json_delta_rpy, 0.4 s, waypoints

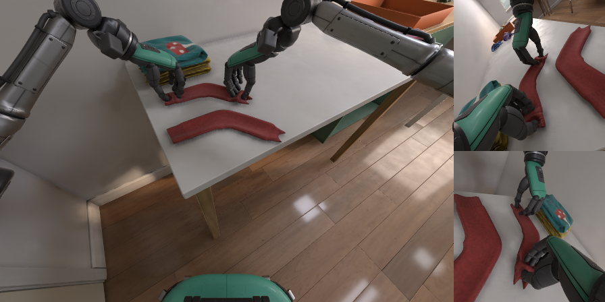R 649 -34 816, 0 0 -100, 51 86 -1, 15, tips 15 31 125, 21 62 125, 4 61 125, -12 61 122, -28 63 109. L 643 153 816, 1 -1 -100, -55 83 -1, 19, tips 15 -29 124, 21 -62 125, 4 -63 125, -12 -63 121, -28 -63 109. Base. Head 0 32. Camera 244 0 1087, 60 0 -80, 0 -100 0

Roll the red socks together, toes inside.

{"right": {"position": {"x": 2.7, "y": 3.0, "z": -3.5}, "rotation": {"roll": -0.2, "pitch": 0.2, "yaw": 0.0}, "grip": 0.02, "thumb": {"thumb_x": 0.0, "thumb_y": 7.8, "thumb_z": 0.1}, "index": {"index_x": 0.0, "index_y": -6.5, "index_z": 0.5}, "middle": {"middle_x": 0.0, "middle_y": -7.7, "middle_z": 0.0}, "ring": {"ring_x": 0.0, "ring_y": -9.8, "ring_z": 0.1}, "little": {"little_x": -0.1, "little_y": -7.9, "little_z": 0.0}}, "left": {"position": {"x": 3.3, "y": -3.6, "z": -3.5}, "rotation": {"roll": -0.1, "pitch": 0.1, "yaw": 0.0}, "grip": 0.07, "thumb": {"thumb_x": 0.9, "thumb_y": -7.0, "thumb_z": 0.1}, "index": {"index_x": 0.0, "index_y": 6.4, "index_z": 0.0}, "middle": {"middle_x": 0.0, "middle_y": 6.8, "middle_z": 0.0}, "ring": {"ring_x": 0.0, "ring_y": 6.3, "ring_z": 0.0}, "little": {"little_x": 0.4, "little_y": 8.0, "little_z": 0.0}}, "base": {"forward": 0.0, "left": -0.1, "turn_left": 0.0}}
